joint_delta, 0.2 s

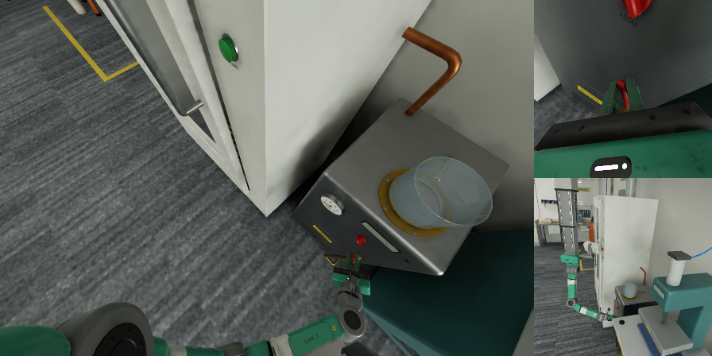R joints 90 28 -90 77 -89 48 -114, 513 -88 569, 66 59 -47, 75 -43 51, 16. Torso joints 14. Base. Camera 219 52 1302, 13 34 -93, 94 -35 0

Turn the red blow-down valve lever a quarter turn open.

R441519556437585550512484 B500500500
